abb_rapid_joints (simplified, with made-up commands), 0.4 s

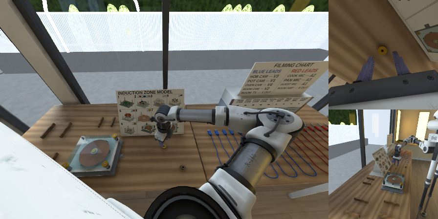R joints 33 102 -100 130 -87 75 8, 551 186 64, -1 -1 -100, 100 -2 -1, 44. Torso joints 675. Base. Camera 244 36 632, 66 32 -68, 44 -90 0
MoveAbsJ [32.5,101.6,-100.5,130.4,-87.3,75.1,7.8], v10, fine, tool0;
g_MoveTo 44.5;
Set_torso [675.1];
Set_base [0.0,0.0,0.0];

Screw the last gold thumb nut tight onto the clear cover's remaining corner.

MoveAbsJ [31.3,98.7,-106.2,130.1,-93.2,72.6,9.5], v150, fine, tool0;
